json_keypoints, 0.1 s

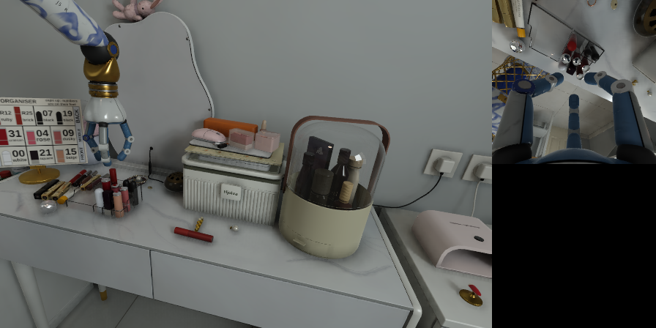R 502 66 157, -5 -5 -100, 58 -82 1, 38, tips 0 -27 147, 23 13 147, -24 14 147. Base. Camera 338 -591 419, 65 66 -39, 74 -67 9
{"arm": {"points": [508.2, 71.9, 276.4, 485.3, 90.1, 156.5, 518.7, 42.8, 156.9], "thumb": [0.0, -26.8, 146.8], "index": [23.1, 13.4, 146.8], "middle": [-23.6, 13.7, 146.8]}, "base": [0.0, 0.0, 0.000]}

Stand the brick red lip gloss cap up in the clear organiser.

{"arm": {"points": [530.6, 30.3, 262.8, 500.4, 51.2, 145.0, 535.4, 5.0, 142.1], "thumb": [0.0, -26.9, 146.8], "index": [22.7, 13.4, 146.8], "middle": [-23.2, 13.3, 146.8]}}
